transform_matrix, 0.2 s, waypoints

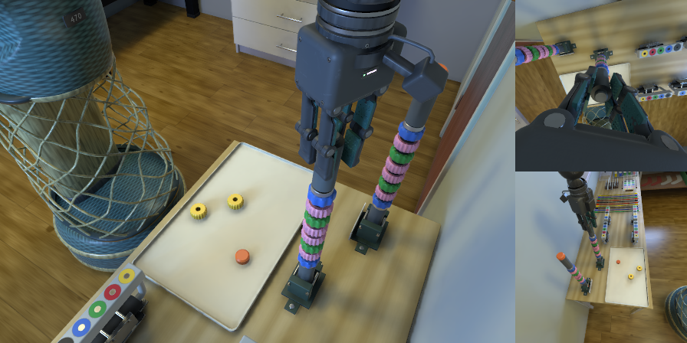R 923 -225 373, 0 0 -100, -49 -87 0, 25. Camera 995 -513 663, -33 57 -75, 87 49 -2
matrix: 0.874 -0.486 -0.001 0.923 -0.486 -0.874 0.004 -0.225 -0.003 -0.003 -1.000 0.373; gripper: 0.025

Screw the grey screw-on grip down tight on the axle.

matrix: 0.205 -0.979 0.004 0.924 -0.979 -0.205 -0.003 -0.225 0.004 -0.003 -1.000 0.373; gripper: 0.016
